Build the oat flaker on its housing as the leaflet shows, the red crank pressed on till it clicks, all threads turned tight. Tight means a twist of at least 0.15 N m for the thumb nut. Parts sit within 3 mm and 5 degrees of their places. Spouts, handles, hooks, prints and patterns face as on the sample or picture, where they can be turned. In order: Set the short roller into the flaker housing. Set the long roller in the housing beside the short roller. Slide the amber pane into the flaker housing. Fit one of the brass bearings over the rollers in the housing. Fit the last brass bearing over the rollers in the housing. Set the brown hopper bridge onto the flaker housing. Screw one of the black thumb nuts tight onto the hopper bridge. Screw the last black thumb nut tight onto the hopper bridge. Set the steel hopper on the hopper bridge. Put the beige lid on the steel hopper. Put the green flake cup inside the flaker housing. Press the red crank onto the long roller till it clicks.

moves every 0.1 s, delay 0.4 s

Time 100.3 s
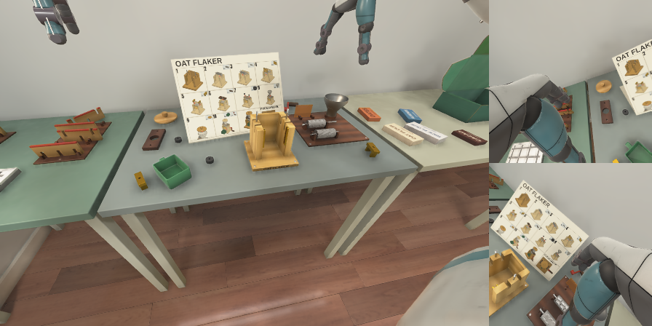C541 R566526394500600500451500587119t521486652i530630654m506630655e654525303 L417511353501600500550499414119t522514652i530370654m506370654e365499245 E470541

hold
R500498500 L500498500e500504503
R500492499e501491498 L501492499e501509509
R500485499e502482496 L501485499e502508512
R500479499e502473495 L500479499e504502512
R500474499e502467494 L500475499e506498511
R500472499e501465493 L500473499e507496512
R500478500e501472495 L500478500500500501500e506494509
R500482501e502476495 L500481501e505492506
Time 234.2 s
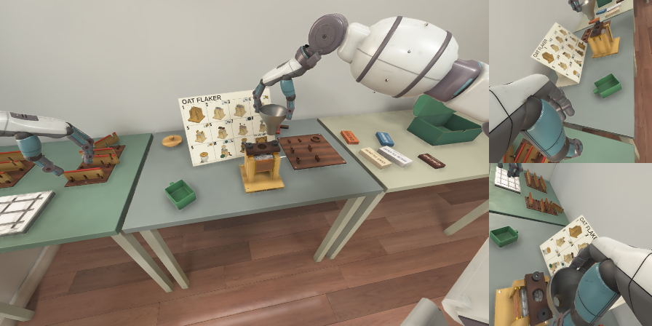C541 R522573396500600500415500552092t522500653i530612655m506613655e638543325 L378587347501600499435500424048t521476653i530408655m506408654e345538220 E470541

R500505500
hold
hold
R500501500e500496500
R500503500501500499500
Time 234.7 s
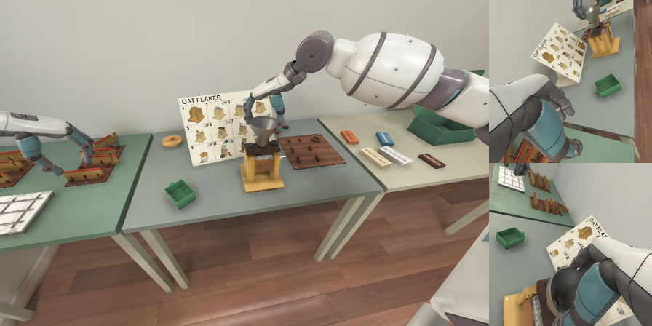C541 R518580392499600500415500552092t522500653i530612654m506613655e638544325 L378587347501600499435500424048t521476653i530408655m506408654e345538219 E470541

R499504500
R499507499501499499500
R499509499
R500509500501500500500
R500506500
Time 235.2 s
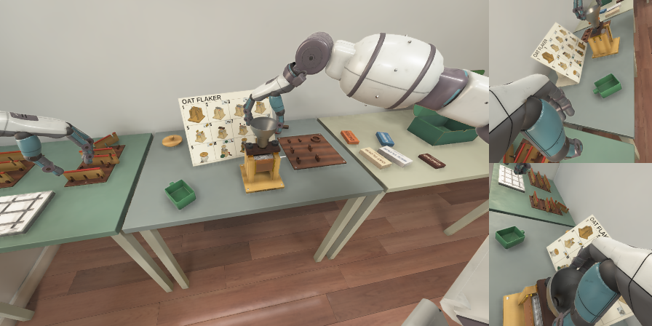C541 R517581392500600501415500552092t522500653i530612654m506613655e638543325 L378587347501600499435500424048t521476653i530408655m506408654e345538219 E470541

R500504500
hold
hold
hold
Rt500511501i499493501m501496500
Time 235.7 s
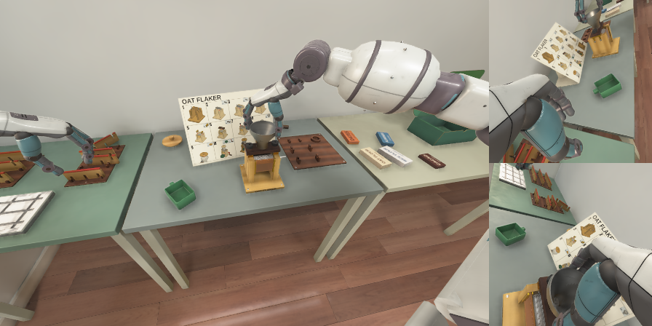C541 R517585392501600502414499551092t522500653i530612654m506613655e638544324 L378587347501600499435500424048t521476653i530408655m506408654e345538219 E470541

Rt500504500i500498500m500499500
Rt500499500i501500500m500501500
Ri500501500
Rm500501500
Rt500500501i500501500m500501500
Rt500497500i500503500m500503500
Rt500493500i500508500m500507500
Ri500509500m500508500
Rt500497500m500506500
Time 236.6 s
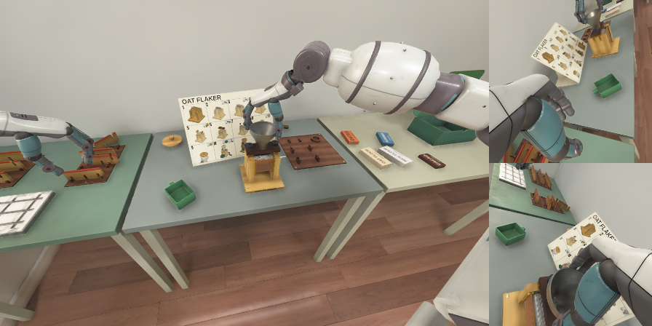C541 R517585392501600502414499551097t521498654i530614655m506615655e638544324 L378587347501600499435500424048t521476653i530408655m506408654e345538220 E470541

R500499500
R500492500t500501500
R500483500
R500479500
R500480500
R500487500
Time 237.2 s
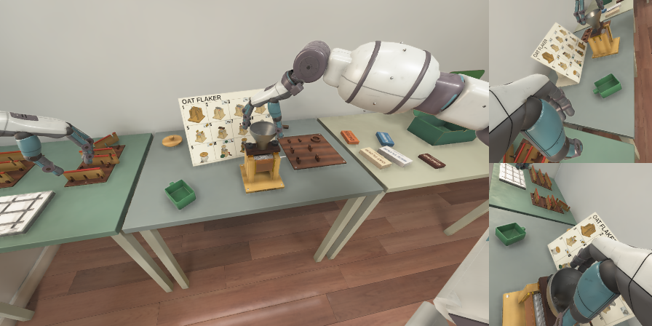C541 R517585392501600502414499551112t521491653i530624655m506624655e638544325 L378587347501600499435500424048t521476653i530408655m506408654e345538219 E470541

hold
hold
R500489500 L500488500
R500476500 L500476500
R500469500 L500469500e501485501
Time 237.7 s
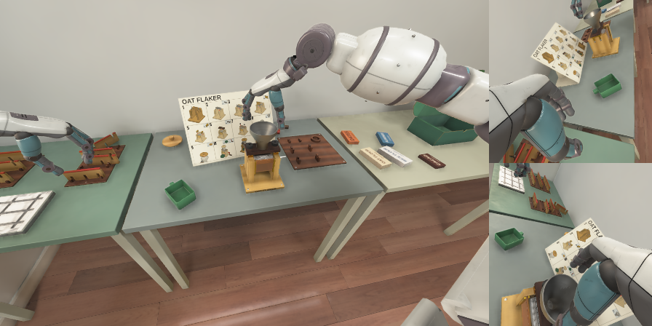C541 R517576392501600502414499551112t521492653i530624655m506624655e637543325 L378587347501600499435500424048t521476653i530408655m506408654e345538220 E470541

R500473499 L500472499
R500483500 L500482500
hold
R500500501
hold
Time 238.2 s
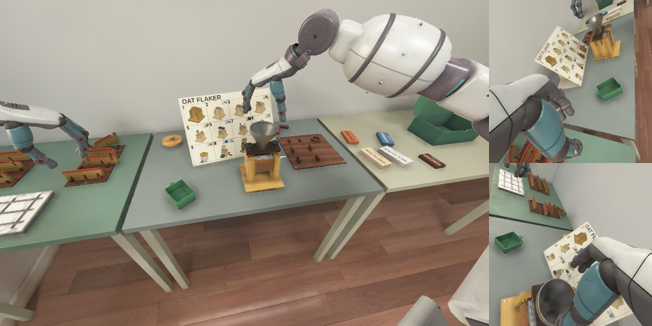C541 R517566392500600502414499551112t521492653i530624655m506624655e636541327 L378578347501600499435500424048t521476653i530408655m506408654e345533220 E470541

hold
B500499500
B501496500
B502493500
B503490500
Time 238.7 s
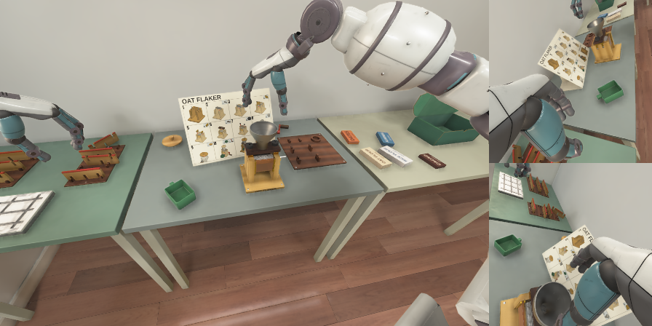C541 R517564392500600502414499551112t521492653i530624655m506624655e635541327 L378574347501600499435500424048t521476653i530408655m506408654e345532220 E470541

B503488500
B503485500
B504482500
B505480500
B506478500
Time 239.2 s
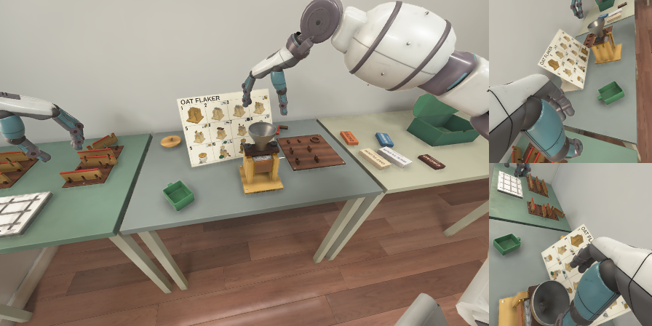C541 R517564392501600502414499551112t521492653i530624655m506624655e636541328 L378575347501600499435500424048t521476653i530408655m506408654e346533221 E470541

B506475500
B507473500
B507471499
B508469499
B508467500
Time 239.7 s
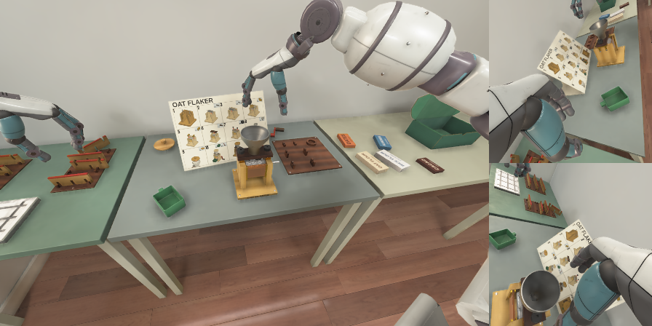C541 R517564392501600502414499551112t521492653i530624655m506624655e636541329 L378574347501600499435500424048t521476653i530408655m506408654e346533221 E470541

B508465500
B509464500
B509463500
B510462500
B510461499
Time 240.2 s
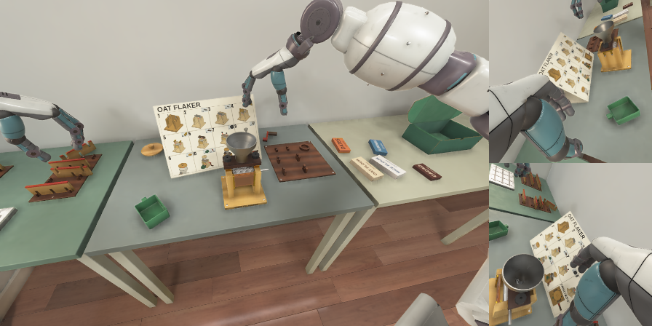C541 R517564392501600502414499551112t521492653i530624655m506624655e637541329 L378574347501600499435500424048t521476653i530408655m506408654e347533222 E470541

B510460499
B510460500
B510459500
B510459500
B510459500
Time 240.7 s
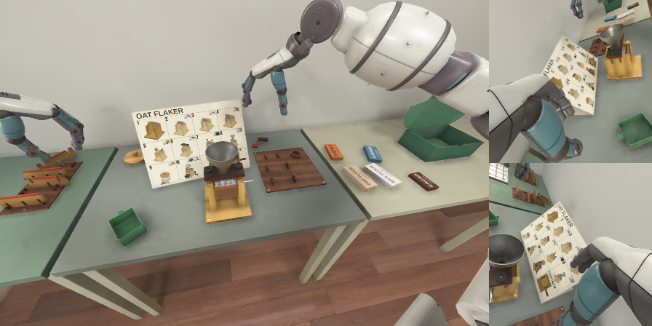C541 R517564392501600502414499551112t521492653i530624655m506624655e637541329 L378575347501600499435500424048t521476653i530408655m506408654e347533222 E470541

B510460500
B510460499
B509461499
B509462500
B509463500
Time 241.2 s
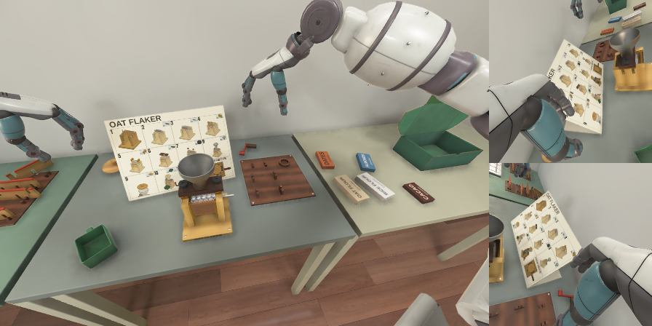C541 R517564392500600502414499551112t521492653i530624655m506624655e637541329 L378574347501600499435500424048t521476653i530408655m506408654e347533222 E470541

B509464500
B509465500
B509467500
B508468500
B507470500
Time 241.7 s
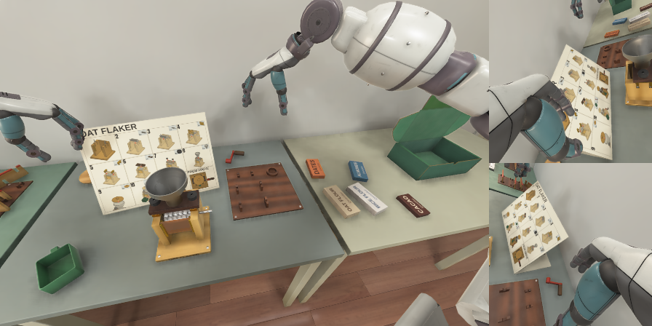C541 R517564392500600502414499551112t521492653i530624655m506624655e637541329 L378574347501600499435500424048t521476653i530408655m506408654e346533222 E470541

B506472500
B506475499
B506477499
B505480500
B505482500
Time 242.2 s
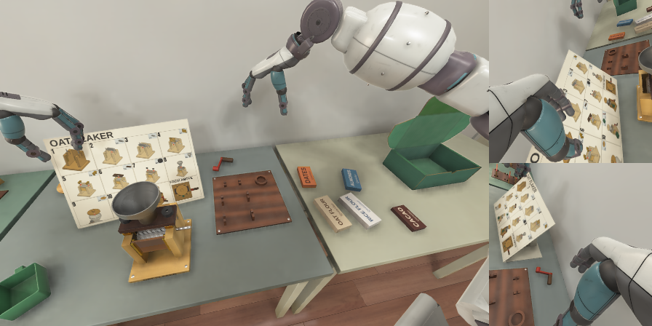C541 R517564392500600502414499551112t521492653i530624655m506624655e636541328 L378575347501600499435499424048t521476653i530408655m506408654e346532221 E470541

B504484500
B503487500
B502490500
B502493500
B501495500
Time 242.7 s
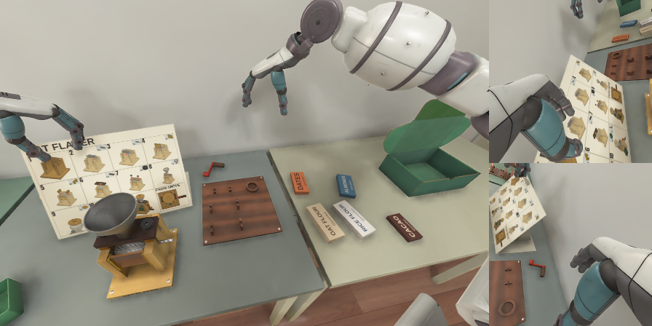C541 R517564392500600502414499551112t521492653i530624655m506624655e636541328 L378575347501600499435500424048t521476653i530408655m506408654e346532221 E470541

hold
hold
hold
Rt500502500i500498500m500499500 L492501497500499500500
Rt500505500i500494500m500495500 L483502494500497500500
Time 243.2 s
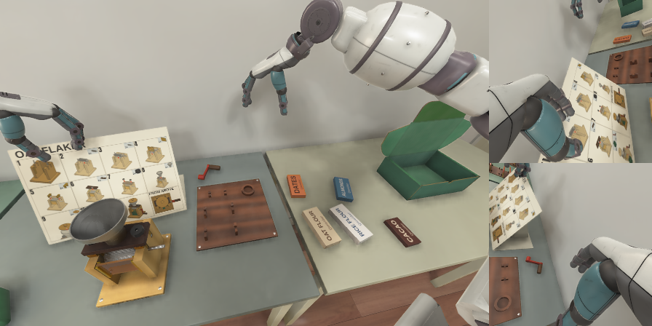C541 R517564392500600502414499551112t521492653i530624655m506624655e635541327 L378575347501600499435500424048t521476653i530408655m506408654e345532220 E470541

Rt500508500i500492500m500492500 L470502489500494500500
Rt500510500i500491500m500490500 L458503485500491500500e495500478
Rt500510500i500490500m500490500 L450503482500490500500e495500475
Rt500510500i500490500m500489500 L448503480500490500500e495503476
Rt500511500i500489500m500489500e500500500 L447504480500490500500e496503477
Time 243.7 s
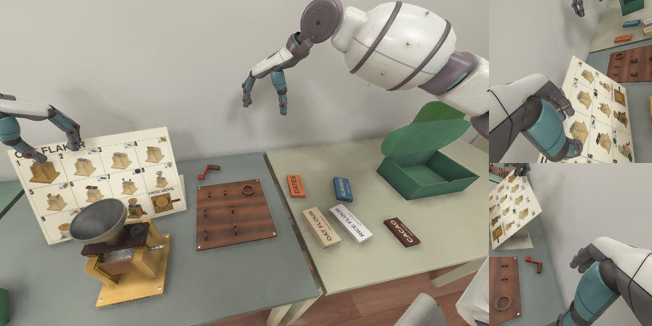C541 R517564392500600502414499551104t522496653i530619655m506621655e635541327 L374575346501600499437499422048t521476653i530408655m506408654e344534216 E470541

Rt500510500i500489500m500489500 L448504482500489500500e497503480
Rt500509500i500489500m500490500 L448502483501489501500e498499480
Rt500509500i500490500m500489500 L450510483500490501500
Rt500509500i500495500m500494500 L455511492500490501500
Rt500509500i500495500m500495500 L463519503499489500500
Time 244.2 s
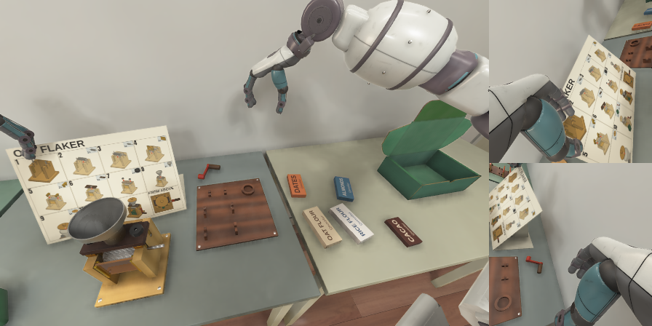C541 R517563392500600502414499551071t522512654i530603655m506604655e635541327 L347576336501600499452500412048t521476653i530408655m506408654e342534204 E470541

Rt500499500i500498500m500499500 L473529518500489501500
Rt500503499i500494499m500496499 L482538529500490501500e503509523
Rt500501500i500498500m500497500 L487541535500490501500e504509532
Rt500503500m500499500 L487542536500489501500e506512533
Rt500508499i500496500m500498500 L487542537501489501500e507515536
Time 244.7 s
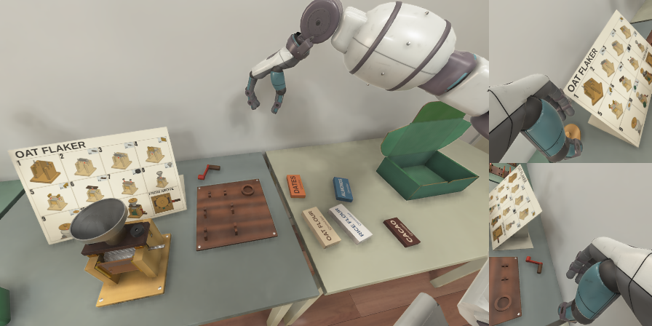C541 R517564392501600502414499551045t522526654i530591655m506591655e635541328 L323583333502600499471500404048t521476653i530408655m506408654e341538204 E470541

Rt500501500i499500500m500499500 L487542536501490501500e509516537
Ri500501500 L488543536500490502500e512517538
Rm500501500 L489541535501490502500e513517538
L492539528501492501500e513517531
L494535519501495501500
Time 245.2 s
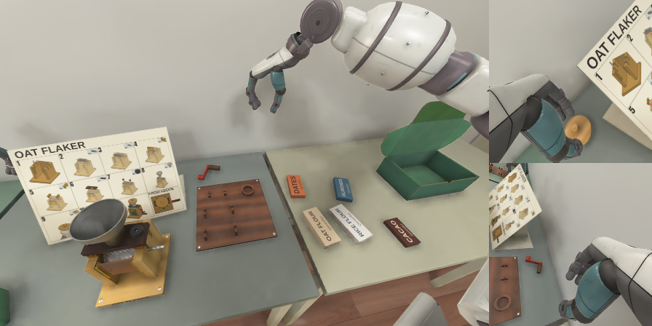C541 R517564392501600502414499551036t522530653i530586654m506588654e635541327 L315605351502600499489499401048t521476653i530408655m506408654e345545222 E470541

L497525511501497501500
L499516505
L500507501
L501503501500500501500
L501500501
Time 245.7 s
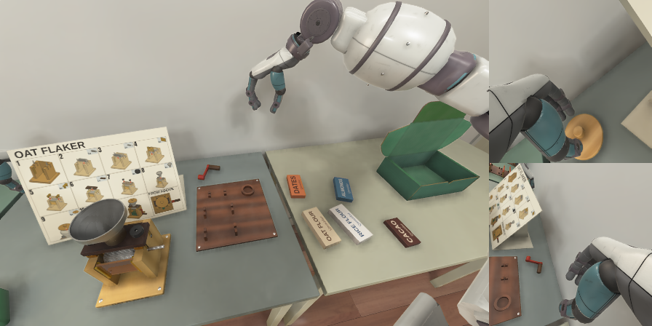C541 R517564392501600502414499551040t521528653i530588655m506589654e635541327 L310625364502600499503499400048t521476653i530408655m506408654e351554237 E470541

hold
Lt500497500i500503500m500502500
L500502501t500494500i500506500m500505500
L500506502t500494500i500506500
L501512502t500495500i500507500m500505500
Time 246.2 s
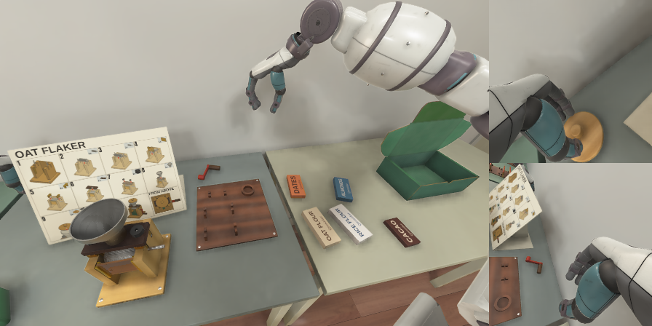C541 R517564392500600502414499551040t521528653i530588655m506589654e635541327 L310628365501600499504499400048t521476653i530408655m506408654e352554237 E470541

L501516502t500495500i500507500m500505500
L500516501t500496500i500507500m500505500
L500514500t500495500i500507500m500505500
L500509500t500495500i500507500m500505500
Lt500495500i500507500m500505500
